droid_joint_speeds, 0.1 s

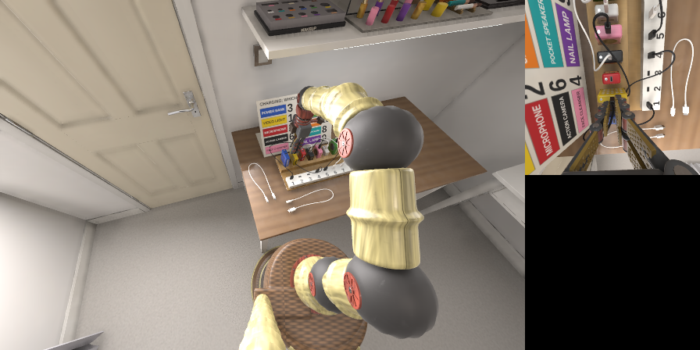R joints -3 -1 52 71 2 58 -104, 597 37 137, -2 3 -100, -96 -26 1, 10. Torso joints 120. Base. Camera 44 192 816, 51 0 -86, 1 -100 0

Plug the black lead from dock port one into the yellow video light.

[0.00, -0.03, 0.00, 0.02, 0.00, 0.01, 0.00, 0.99, 0.001, 0.000, 0.000, 0.00]
